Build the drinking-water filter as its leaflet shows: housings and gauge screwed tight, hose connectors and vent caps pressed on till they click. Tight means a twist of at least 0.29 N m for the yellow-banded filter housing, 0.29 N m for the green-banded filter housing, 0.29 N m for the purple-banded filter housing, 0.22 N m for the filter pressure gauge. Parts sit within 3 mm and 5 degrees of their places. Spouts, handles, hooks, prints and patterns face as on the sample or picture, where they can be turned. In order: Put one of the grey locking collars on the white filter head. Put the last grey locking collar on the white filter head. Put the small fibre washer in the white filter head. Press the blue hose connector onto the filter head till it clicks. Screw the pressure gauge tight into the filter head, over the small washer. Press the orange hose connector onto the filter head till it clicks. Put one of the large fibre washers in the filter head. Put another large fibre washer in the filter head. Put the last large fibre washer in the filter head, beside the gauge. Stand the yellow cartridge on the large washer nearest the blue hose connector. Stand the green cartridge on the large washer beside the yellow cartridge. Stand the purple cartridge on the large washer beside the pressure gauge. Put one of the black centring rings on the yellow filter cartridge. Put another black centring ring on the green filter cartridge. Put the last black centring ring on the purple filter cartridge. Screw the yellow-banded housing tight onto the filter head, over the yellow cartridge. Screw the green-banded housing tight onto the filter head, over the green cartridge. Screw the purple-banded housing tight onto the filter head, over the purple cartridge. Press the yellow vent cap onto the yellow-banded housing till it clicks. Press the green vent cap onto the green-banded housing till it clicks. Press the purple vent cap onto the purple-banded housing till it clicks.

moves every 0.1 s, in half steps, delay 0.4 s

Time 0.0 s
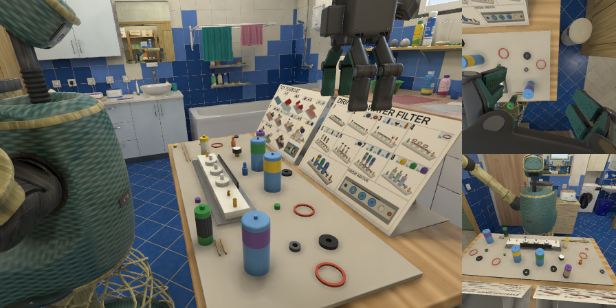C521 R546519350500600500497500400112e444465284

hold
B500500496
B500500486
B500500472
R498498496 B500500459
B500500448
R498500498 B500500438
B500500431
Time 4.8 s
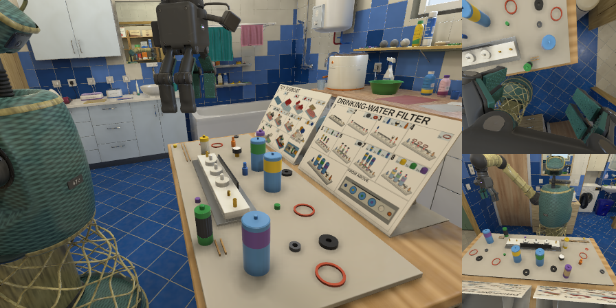C521 R486519367499600500485500401112e374465312

B500500563
B500500555
B500500546
R500500498 B500500537
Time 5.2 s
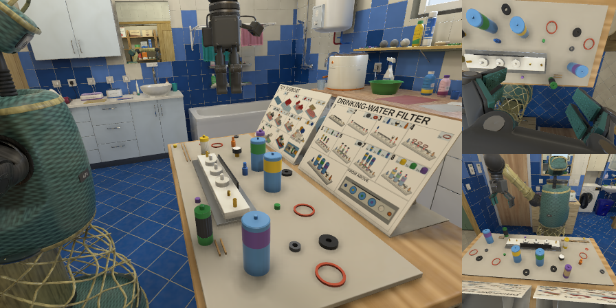C521 R499519407500600499508500400112e403465328

B500500527
B500500516
R498498496 B500500506
hold
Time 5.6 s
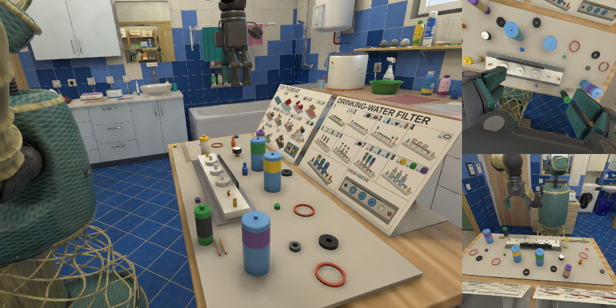C521 R503519435500600499523499403112e421465344

hold
hold
R500498504
R499488510
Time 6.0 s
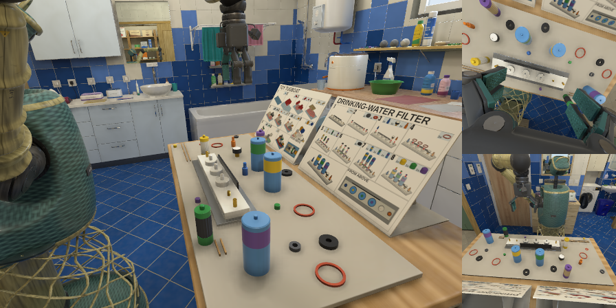C521 R503519442500600499527499404112e426465349

R498482522
R497494553500498500500
R498514581500496500500e522494558
R500540602500494500500e533500571
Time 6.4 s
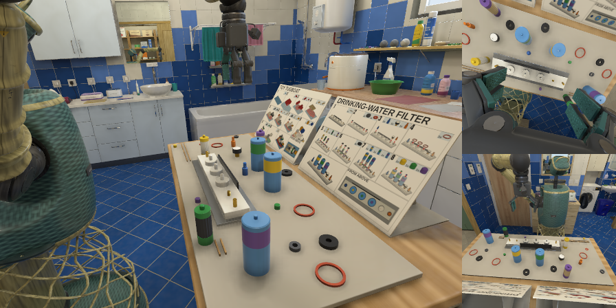C521 R503519443500600500527500404112e426465349

R499558613500494500500e538504581
R497570615500492500500e541508584
R497574615500490498500e541514584
R499574613502490498500e541518586
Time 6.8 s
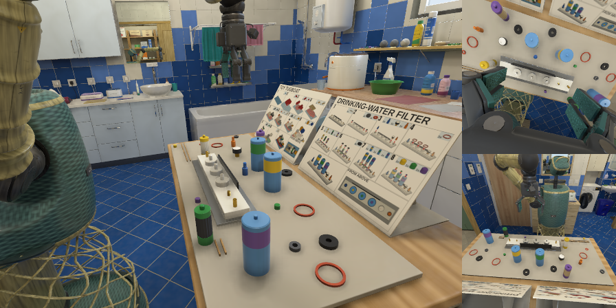C521 R503520455500600500529500404112e428463358

R499574613502490500500e539524589
R499572615502490500500e538528595
R498574617502490500500e536532597
R498574617502490498500e532536597
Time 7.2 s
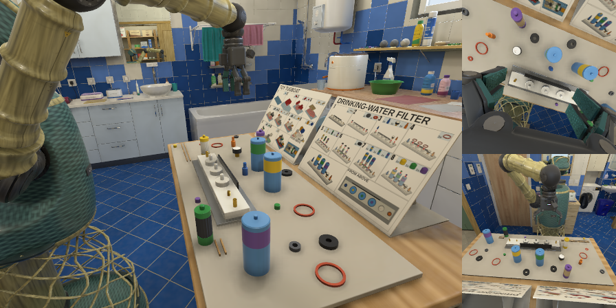C521 R502535480500600499535499406112e437465376

R499574613502490498500e530540600
R499574613502490498500e526546602
R501574612502490500500e522550600
R499574613502490500500e520556602
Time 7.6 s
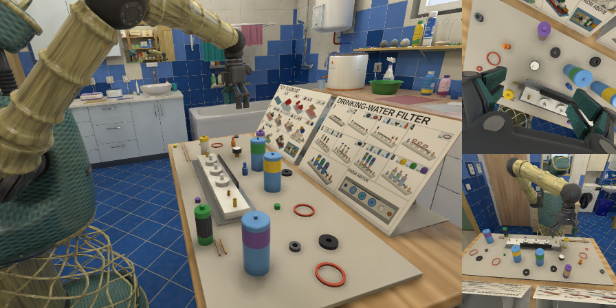C521 R502551505499600499542499409112e445471397

R499574613502490498500e516562603
R499576613502490498500e511568605
R499576613502490498500e507574606
R499572609502490498500e502576602
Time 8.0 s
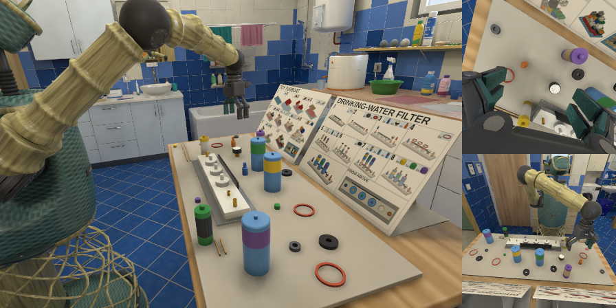C521 R501567529499600499548500413112e451481420

R500570600502492498500e498576597
R502562580502494498500e494566579
R500552560e494556559
R500536536502498498500
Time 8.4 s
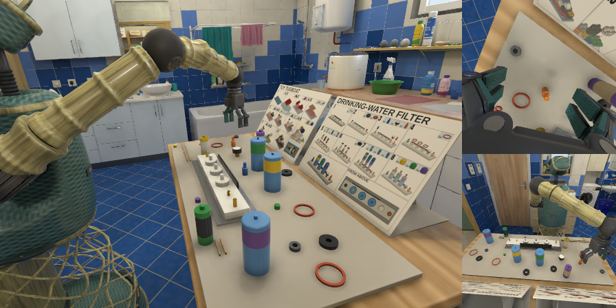C521 R501583553499600499555500416112e453496443

R500524520
R501510508
R500504502
hold
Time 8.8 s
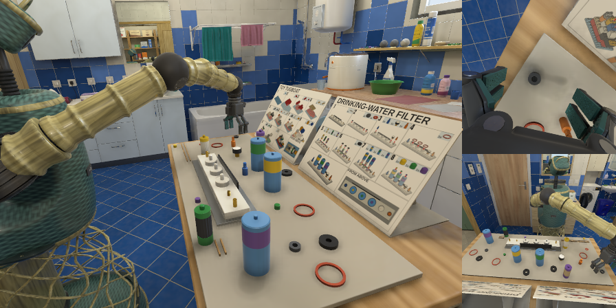C521 R500596569500600500558500419112e452511461

hold
R500502500500500500460
R500506504500500500460
R500508504500500500460
R498508502500500500460
R500504500500500500465
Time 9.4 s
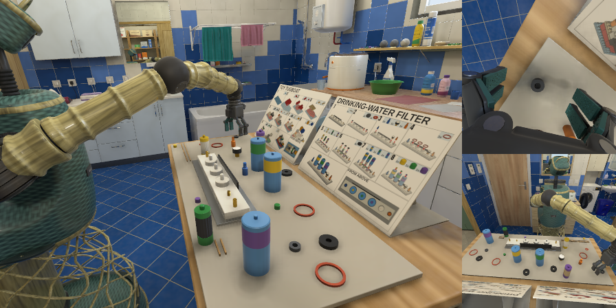C521 R500598571500600500558500419112e452514463

hold
R500500500
hold
hold
